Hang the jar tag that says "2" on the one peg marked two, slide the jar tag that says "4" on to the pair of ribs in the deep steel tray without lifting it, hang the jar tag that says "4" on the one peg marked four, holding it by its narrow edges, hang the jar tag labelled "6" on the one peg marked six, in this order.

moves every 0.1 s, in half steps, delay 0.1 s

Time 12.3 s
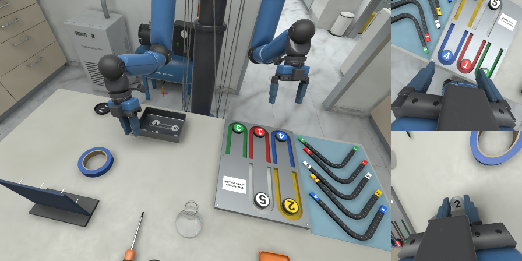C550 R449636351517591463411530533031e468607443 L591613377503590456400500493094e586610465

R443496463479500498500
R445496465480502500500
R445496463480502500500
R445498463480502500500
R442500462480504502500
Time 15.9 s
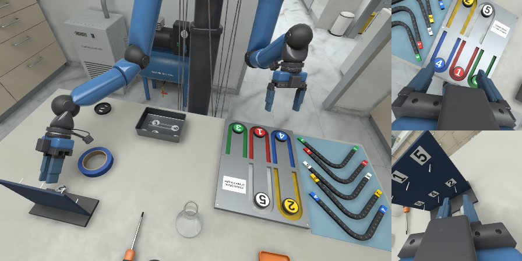C550 R398640307489553416414536535029e449602423 L585613366503590457400500493094e579610454

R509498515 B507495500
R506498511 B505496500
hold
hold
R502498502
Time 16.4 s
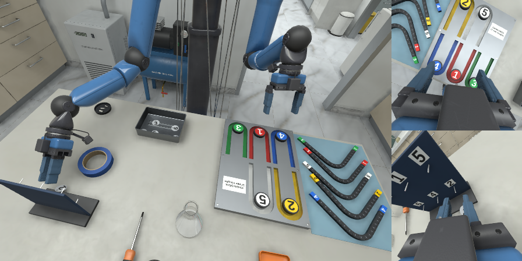C550 R397640307489553416414536535029e448603423 L583613364503590457400500493094e577610452

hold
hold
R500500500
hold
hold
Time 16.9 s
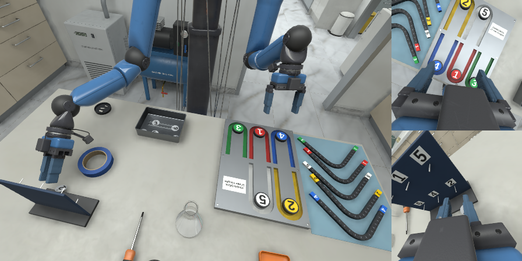C550 R397640308489553416414536535029e449603423 L583613364503590456400500493094e577610452

hold
R500500502504498501513
R500504502511496502500
R502508502521492502500
R505514503531488503500
